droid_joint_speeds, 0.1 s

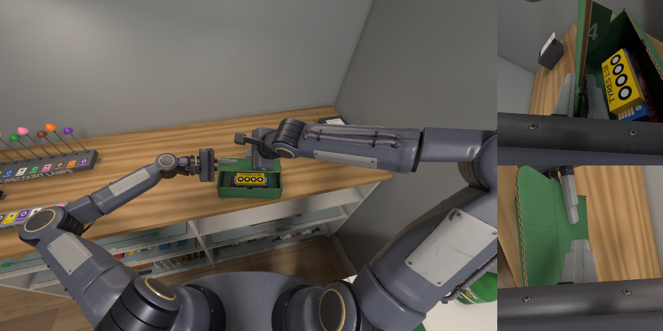R joints 14 27 53 112 -61 34 -24, 479 2 212, 50 41 -76, 84 -1 54, 0. L joints 57 77 75 103 -24 33 -130, 512 56 125, 23 -95 -22, -60 5 -80, 10. Torso joints 484. Base. Head 0 50. Camera 49 1 673, 64 0 -77, 0 -100 0

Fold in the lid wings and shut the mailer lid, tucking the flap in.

[-0.49, 0.12, -0.21, 0.05, -0.26, 0.05, 0.57, 1.00, 0.00, 0.00, 0.00, 0.01, 0.00, -0.01, 0.00, 1.00, 0.000, 0.000, 0.000, 0.00, 0.00, 0.00]
